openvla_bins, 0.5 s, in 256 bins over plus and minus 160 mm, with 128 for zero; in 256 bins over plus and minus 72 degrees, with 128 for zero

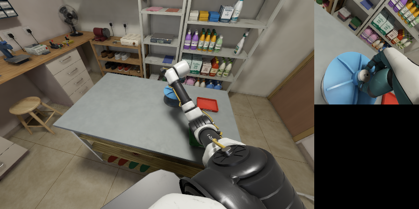R 133 -126 796, -1 69 72, 20 -71 68, 13, tips 16 27 124, 15 67 125, 7 44 69, -10 40 61, -20 39 55. Base. Head -33 45. Camera 1460, 1 -69 -73

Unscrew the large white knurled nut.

127 128 128 129 66 62 0 128 127 128 128 127 128 128 128 125 128 129 126 127 129 126 128 128 128 128 128
